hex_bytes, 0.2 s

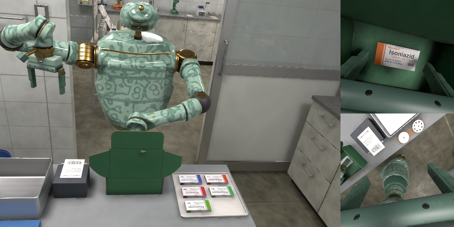R -404 450 991, 0 100 0, -96 0 28, 110. L -65 764 930, 2 98 -22, -99 -2 -14, 105. Base. Camera 822, 5 46 89, 99 -10 0

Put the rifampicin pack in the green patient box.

80080080080080080000085A76161F8008008000C3800800800
